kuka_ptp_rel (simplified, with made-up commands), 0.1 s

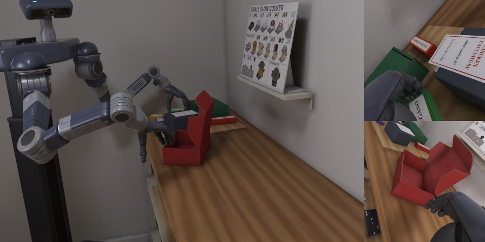R joints 55 64 -56 71 95 -88 -61, 536 -266 986, 6 17 -98, 34 93 18, 96, tips 15 -12 123, 21 105 124, 4 106 125, -13 107 122, -28 104 102. L joints 77 35 -43 104 38 -91 -12, 434 440 934, 0 0 -100, -99 -11 0, 70, tips 15 -2 125, 21 -87 125, 4 -88 125, -13 -88 122, -26 -81 111. Torso joints 581. Base. Camera 933 -1383 1421, -25 93 -28, 97 24 -6

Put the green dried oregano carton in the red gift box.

R: PTP_REL {A1 0.00, A2 -0.03, A3 -0.01, A4 -0.04, A5 -0.01, A6 0.01, A7 -0.06}
L: PTP_REL {A1 -1.96, A2 1.15, A3 -0.54, A4 1.82, A5 -0.24, A6 -1.48, A7 3.54}
L: GRIP(55.1)
